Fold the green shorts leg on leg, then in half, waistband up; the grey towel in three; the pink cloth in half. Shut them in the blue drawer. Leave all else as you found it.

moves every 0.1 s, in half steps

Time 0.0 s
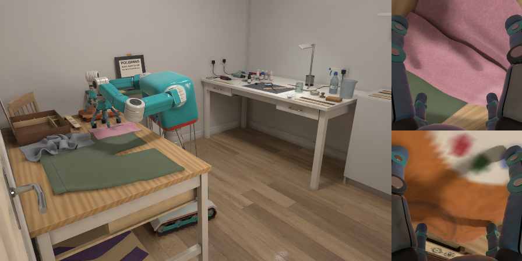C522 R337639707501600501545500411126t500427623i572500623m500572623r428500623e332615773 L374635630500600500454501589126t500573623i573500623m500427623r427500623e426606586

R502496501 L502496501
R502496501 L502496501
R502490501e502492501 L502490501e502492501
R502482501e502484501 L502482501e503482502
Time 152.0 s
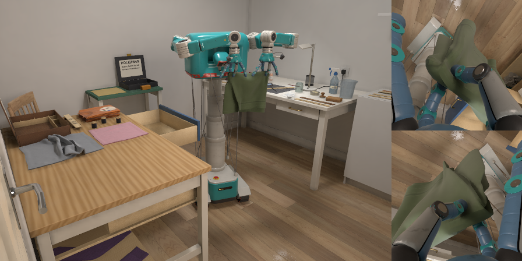C522 R552583668500600499471501596004t500509618i583500619m500526621r425500622e485544682 L602582680500600500528500404002t500499619i575500622m500484620r415500618e652539735

B501489429
B501487426
B501484423
L498496502 B501481422
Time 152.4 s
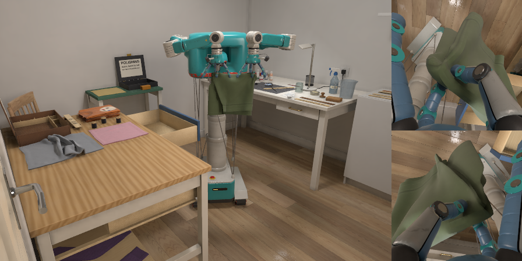C522 R527583667500600499494501600004t500509618i583500619m500526621r425500622e465544696 L578582667500600500506500400002t500499619i575500622m500484620r415500618e640539710

R498496502 B502478421
B503475422
B503472428
B503468441
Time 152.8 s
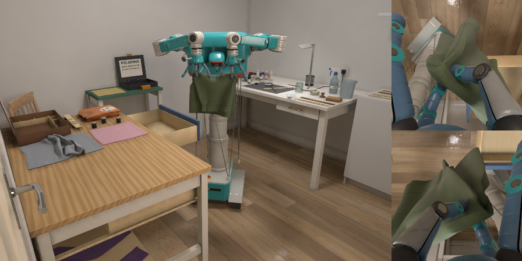C522 R499583672500600499519501598004t500509618i583500619m500526621r425500622e447544716 L549582659500600500480501402002t500499619i575500622m500484620r415500618e619539685

B503466445
L502496502 B502463448
B502460459
R502496501 B502458465
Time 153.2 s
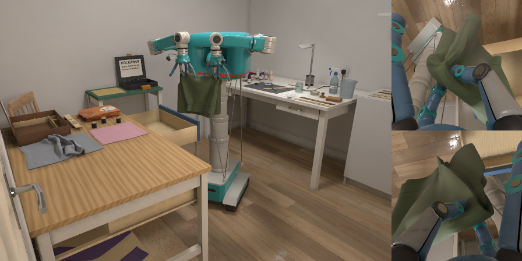C522 R480583679500600500538501593004t500509618i583500619m500526621r425500622e437544733 L526582657500600500462500408002t500499619i575500622m500484620r415500618e600539668

B501456474
L502496499 B500454487
B499453487
R504492505 B499452489
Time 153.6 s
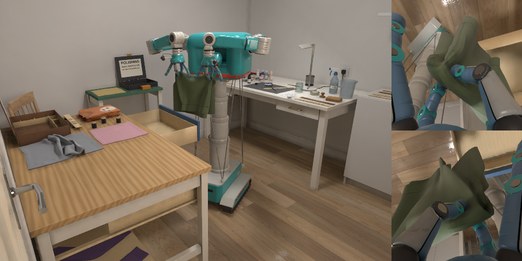C522 R474583681500600500543500590004t500509618i583500619m500526621r425500622e433544740 L519582656500600500456501410002t500499619i575500622m500484620r415500618e590539662

B499451496
B499451494
B501451483
B504450468
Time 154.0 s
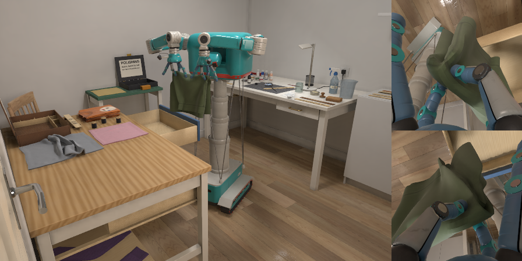C522 R467582685499600499550501587004t500509618i583500619m500526621r425500622e431544744 L510582657500600500450500414002t500499619i575500622m500484620r415500618e583539658

B508448465
B510447459
R500496500 L502496499 B511445454
B512443452
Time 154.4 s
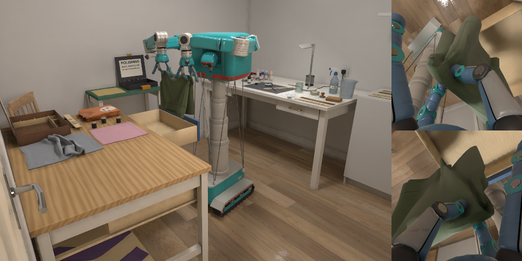C522 R447583694499600500565501576004t500509618i583500619m500526621r425500622e424544759 L484582658500600500434500425002t500499619i575500622m500484620r415500618e558539646

B512440452
L498498501 B511438455
B510435463
B509433473
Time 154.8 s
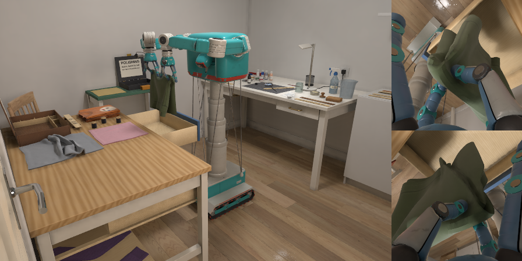C522 R429583705499600500578501562004t500509618i583500619m500526621r425500622e419544774 L459582663500600500421500438002t500499619i575500622m500484620r415500618e528539638

L503494500 B506431485
B502429499
R506494502 L507494501
hold
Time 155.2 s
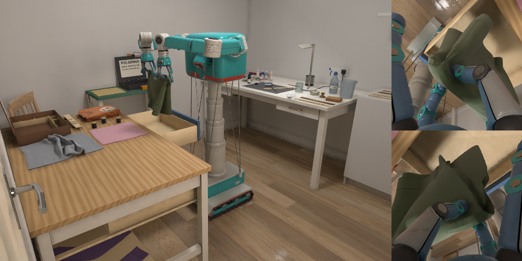C522 R426583704500600500578500562004t500509618i583500619m500526621r425500622e416544774 L456582662501600500421501438002t500499619i575500622m500484620r415500618e524539636

hold
L499496507
hold
hold
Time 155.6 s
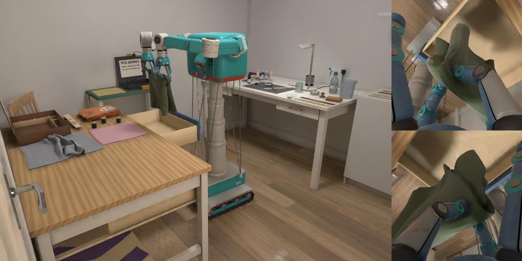C522 R426583709499600500581501559004t500509618i583500619m500526621r425500622e418544780 L454582666500600500418500442002t500499619i575500622m500484620r415500618e519539637

hold
hold
hold
hold
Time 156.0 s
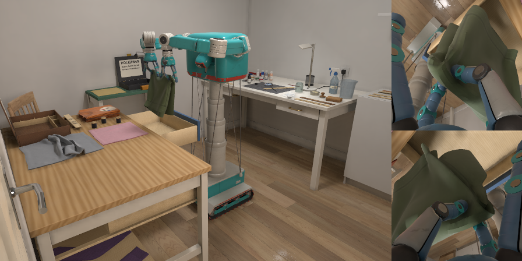C522 R431582703499600500577501564004t500509618i583500619m500526621r425500622e417544773 L461582662500600500422500437002t500499619i575500622m500484620r415500618e528539637

R494498506 L496496504 B501500500
R497500497 L497500497
R514496485500498500500 L515496487500498500500
R511494497 L510494495
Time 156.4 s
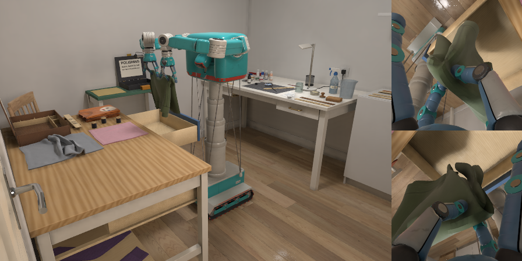C522 R431583701500600500576500564004t500509618i583500619m500526621r425500622e418544772 L461583660500600500423501436002t500499619i575500622m500484620r415500618e528539636

R498494511
hold
hold
hold
